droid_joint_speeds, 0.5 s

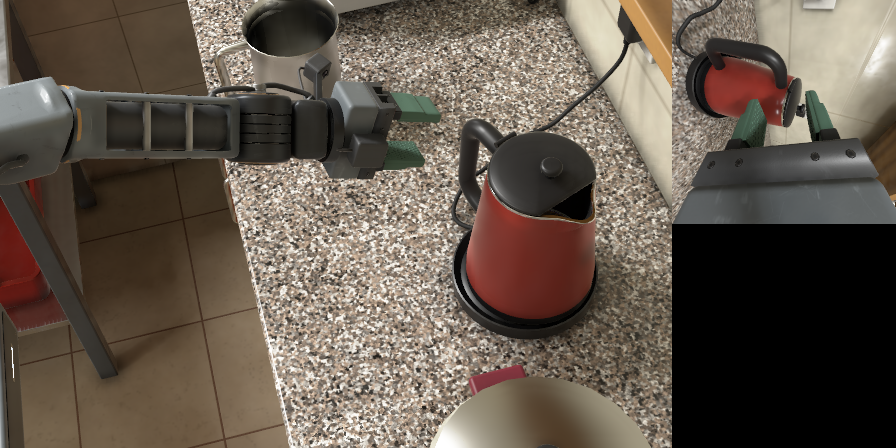R joints -17 33 91 -128 17 34, 711 151 239, 92 3 -38, 37 20 91, 50. Torso joints 539. Camera 509 -594 1121, 8 59 -80, 97 -23 -8

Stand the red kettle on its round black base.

[-0.03, -0.19, 0.19, 0.08, 0.04, -0.06, 0.00, 0.000]
